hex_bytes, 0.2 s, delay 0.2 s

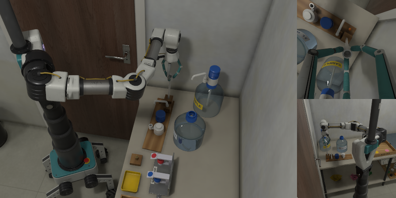R 114 1284 1220, 0 100 0, 27 0 96, 25, tips 0 -16 200, 17 10 200, -18 10 200. Base. Camera 1531, 0 77 64, 100 1 0

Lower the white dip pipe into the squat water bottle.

800800800800800800F5980084C7E17A47C97D685A7C67D7800800800
